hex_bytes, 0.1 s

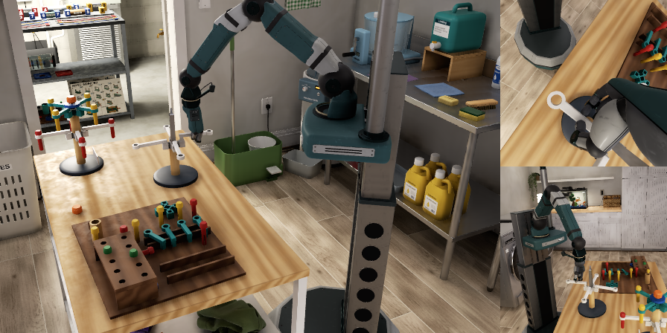R -205 813 1837, -18 79 58, 21 61 -76, 4, tips 18 32 107, 18 59 108, 6 44 65. Base. Camera 978, 0 46 89, 100 0 0

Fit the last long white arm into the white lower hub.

7FB82581C800800800F918007F38008008008008007F680C800800800
